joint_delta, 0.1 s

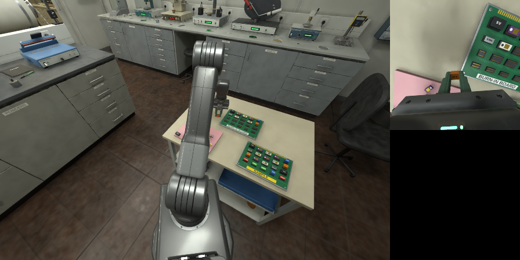R joints 17 58 67 0 55 -2, 623 -237 74, -1 0 -100, -25 -97 0, 19. Torso joints 408. Base. Camera -89 -8 737, 66 -6 -75, -9 -100 0

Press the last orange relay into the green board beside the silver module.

R540528437502530589481 B500500500
